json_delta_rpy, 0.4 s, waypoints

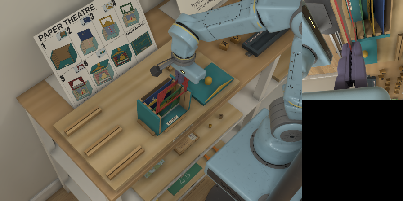R 372 160 230, 0 7 -100, 100 0 0, 1. Camera -93 724 1156, 41 -39 -82, -69 -72 0

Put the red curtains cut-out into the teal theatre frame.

{"arm": {"position": {"x": 1.1, "y": 5.0, "z": -41.0}, "rotation": {"roll": -3.8, "pitch": -0.2, "yaw": -0.1}, "grip": 0.00}}
